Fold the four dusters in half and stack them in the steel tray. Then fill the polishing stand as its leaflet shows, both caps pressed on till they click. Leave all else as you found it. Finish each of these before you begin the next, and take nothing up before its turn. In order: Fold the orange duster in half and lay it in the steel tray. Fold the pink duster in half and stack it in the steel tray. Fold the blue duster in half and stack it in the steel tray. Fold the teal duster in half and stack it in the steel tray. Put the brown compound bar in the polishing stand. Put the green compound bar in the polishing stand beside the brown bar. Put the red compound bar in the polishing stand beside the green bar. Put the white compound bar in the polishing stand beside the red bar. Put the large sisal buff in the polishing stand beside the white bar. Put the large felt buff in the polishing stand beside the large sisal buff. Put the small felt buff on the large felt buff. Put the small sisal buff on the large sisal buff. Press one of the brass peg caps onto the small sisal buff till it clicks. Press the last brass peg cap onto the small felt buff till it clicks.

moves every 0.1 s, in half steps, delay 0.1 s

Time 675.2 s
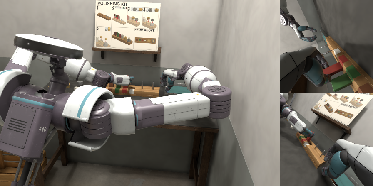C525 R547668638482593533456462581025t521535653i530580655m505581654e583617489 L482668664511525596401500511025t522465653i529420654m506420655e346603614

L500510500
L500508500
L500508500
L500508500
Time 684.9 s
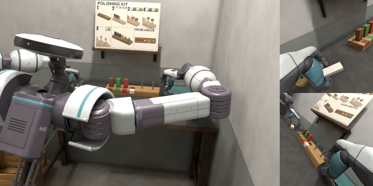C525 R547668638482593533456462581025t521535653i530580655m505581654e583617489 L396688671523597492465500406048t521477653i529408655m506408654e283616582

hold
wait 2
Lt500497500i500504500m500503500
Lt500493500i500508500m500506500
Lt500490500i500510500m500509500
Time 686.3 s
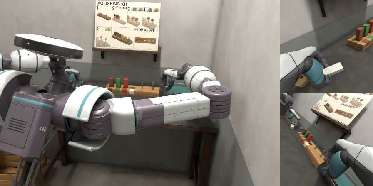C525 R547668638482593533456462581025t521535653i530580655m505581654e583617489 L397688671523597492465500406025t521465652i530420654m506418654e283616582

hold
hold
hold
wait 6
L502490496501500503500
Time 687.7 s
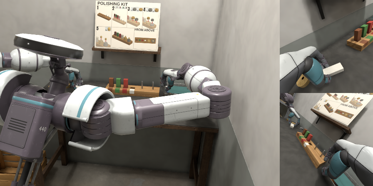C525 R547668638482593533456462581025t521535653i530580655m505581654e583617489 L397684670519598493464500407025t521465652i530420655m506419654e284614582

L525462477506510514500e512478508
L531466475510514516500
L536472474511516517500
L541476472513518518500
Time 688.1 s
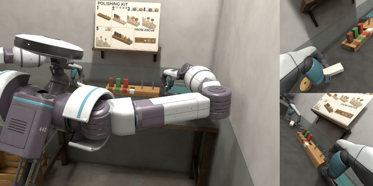C525 R547668638482593533456463581025t521535653i530580655m505581654e583618489 L402676665508600497456501410025t521465652i530420655m506419654e286610584

L544478471512518520500
L550480472512520520500
L553482471513520518500e538472526
L554484469513518518500e543466526
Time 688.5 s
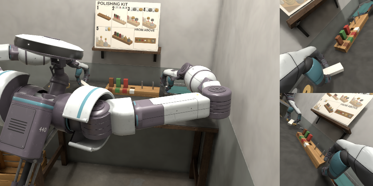C525 R547668638482593533456462581025t521535653i530580655m505581654e583618489 L411671659495600507444503417025t521465652i530420655m506419654e292605589

L558484471513518518500
L558488474513518518500
L558490474513520518500
L557490477513520518500e555472528
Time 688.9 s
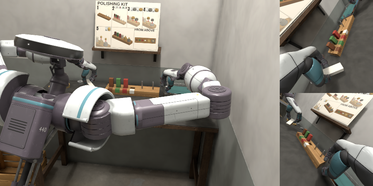C525 R547668638482593533456462581025t521535653i530580655m505581654e583618489 L423668653483597519433503426025t521465652i530420655m506419654e303599595

L557490482513518518500e558470527
L557492486514518516500e559474526
L553496489515518514500e552480522
L552494491519518512500e551482519
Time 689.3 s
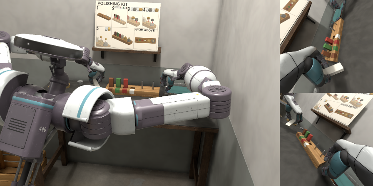C525 R547668638482593533456463581025t521535653i530580655m505581654e583617489 L434666650474591532423501436025t521465652i530420655m506419654e315594601

L552494491520518508500e547488518
L552494491520520508500e544492516
L554494492522520509500e544492516
L554496492523518507500e548494516
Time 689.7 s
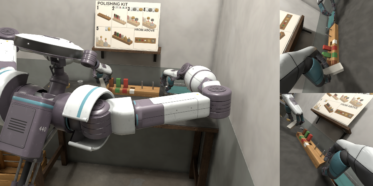C525 R547668638482593533456462581025t521535653i530580655m505581654e583617489 L446665648473583549415503448025t521465653i530420655m506419654e326591605

L554498492520518508500e549490514
L553498493520520508500
L553496493522520509500
L553498493522518509500
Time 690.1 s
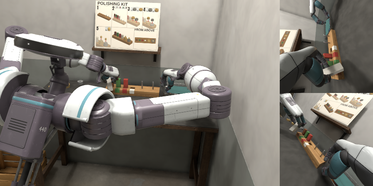C525 R547668638482593533456462581025t521535653i530580655m505581654e583617489 L458664648476572565408505461025t521465653i530420655m506419654e336589608

L552500495520518508500e551496510
L551500497520520508500e546494508
L549498496522520509500e541498508
L547502497520518508500e541502508
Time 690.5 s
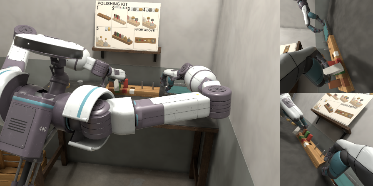C525 R547668638482593533456462581025t521535653i530580655m505581654e583617489 L469663647482559579403503475025t521465653i530420655m506419654e347588610

L546502499520518508500e539502507
L546502501521520506500e532510508
L546504506521520502500e528514507
L547506518521520499500
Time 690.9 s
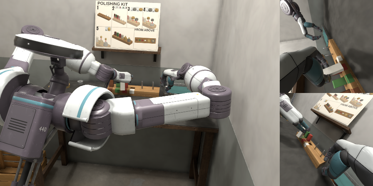C525 R547668638482593533456462581025t521535653i530580655m505581654e583617489 L480663647490545589401500489025t521465653i530420655m506419654e355589612

L550504530520520497500
L543506538520522497500
L534508544520520497500e503532508
L518506543513514497500
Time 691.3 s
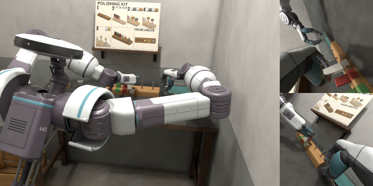C525 R547668638482593533456462581025t521535653i530580655m505581654e583617489 L491663653505531595400502504025t521465653i530420655m506419654e359595614

L509504539507508499500
L501506532503504499500
L501504525
hold
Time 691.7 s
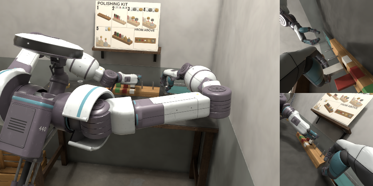C525 R547668638482593533456462581025t521535653i530580655m505581654e583617489 L494664661511525596401503511025t521465653i530420655m506419654e358599615

L501500503
hold
hold
hold
L500504500
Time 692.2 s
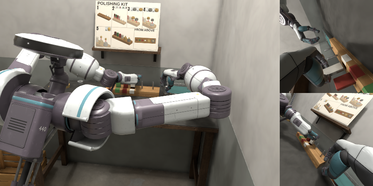C525 R547668638482593533456462581025t521535653i530580655m505581654e583617489 L494665663512525596401503511025t521465653i530420655m506419654e358600615

L501506498
L501508498
L500508500
L500510500
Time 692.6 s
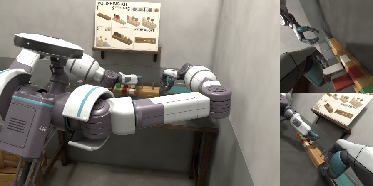C525 R547668638482593533456462581025t521535653i530580655m505581654e583617489 L494666663512525596401503511025t521465653i530420655m506419654e358601615

L500508500e504500502
L500508500
L500508500
L500510500
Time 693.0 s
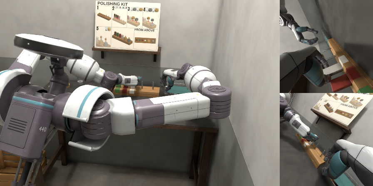C525 R547668638482593533456462581025t521535653i530580655m505581654e583617489 L494668663512525596401503511025t521465652i530420655m506419654e359601615

L500510500
L500508500
L500508500
L500508500
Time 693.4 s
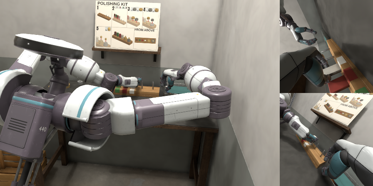C525 R547668638482593533456462581025t521535653i530580655m505581654e583617489 L494670663512525596401503511025t521465653i530420655m506419654e359603616

L500510500
L500510500
L500510500
L500508500
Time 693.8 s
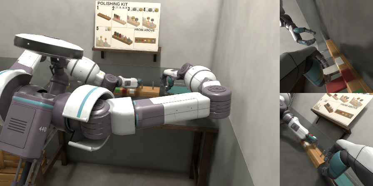C525 R547668638482593533456462581025t521535653i530580655m505581654e583617489 L494672663512525596401503511025t521465653i530420655m506419654e359605616

L500508500t503484496i499512496m500506497
L500508500e504498500
L500508500e504498500
L500504500
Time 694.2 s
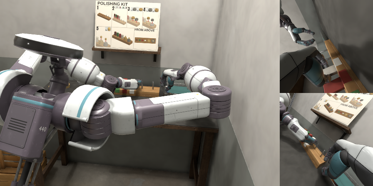C525 R547668638482593533456462581025t521535653i530580655m505581654e583617489 L494674663512525596401503511025t521466653i529421654m506420653e360606616

L500504500
L500500500
hold
hold
hold
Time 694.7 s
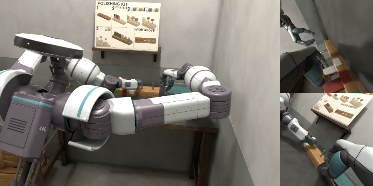C525 R547668638482593533456462581025t521535653i530580655m505581654e583617489 L494674663512525596401503511025t521466653i529421654m506420653e360606616

hold
hold
L502500501t502491498i500506498m500502499
Lt501500500i500501500m500501500
